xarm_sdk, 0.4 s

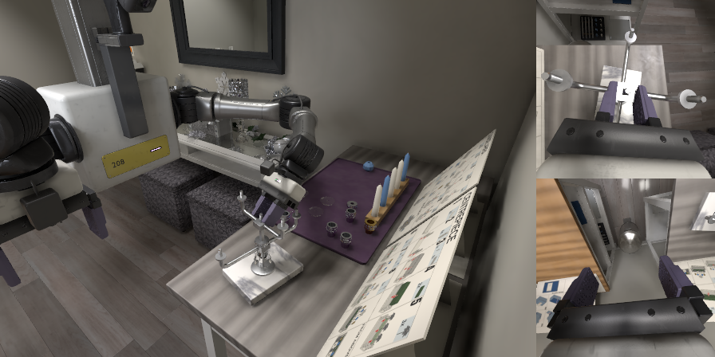R 500 -340 333, 0 0 -100, 0 100 0, 94. L 541 37 177, -15 -69 -71, -98 21 0, 27. Base. Camera 905 -400 593, -55 68 -48, 79 62 -2
right.set_servo_cartesian([500.0, -339.7, 332.7, 180.0, -0.1, 180.0])
right.set_gripper_position(850)
left.set_servo_cartesian([540.8, 36.6, 177.0, 179.9, -45.2, -102.1])
left.set_gripper_position(245)
base.move(0.0, 0.0, 0.0)

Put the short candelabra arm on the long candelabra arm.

right.set_servo_cartesian([500.0, -339.9, 331.9, 180.0, -0.1, 180.0])
left.set_servo_cartesian([541.7, 36.8, 140.8, 179.9, -45.1, -102.1])
left.set_gripper_position(2)
